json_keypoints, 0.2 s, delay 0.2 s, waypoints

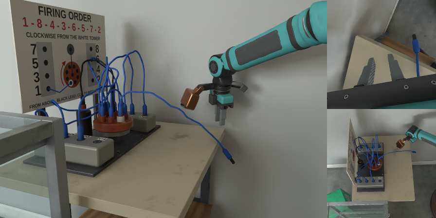R 403 -655 860, -3 -20 -98, -32 93 -18, 29. Camera 571 387 1142, 5 -97 -22, -100 -5 0
{"arm": {"points": [406.5, -631.2, 978.0, 410.8, -677.5, 864.7, 395.2, -631.8, 856.1]}}

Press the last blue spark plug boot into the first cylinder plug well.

{"arm": {"points": [377.4, -612.1, 973.8, 397.8, -652.2, 859.9, 387.3, -605.0, 851.9]}}
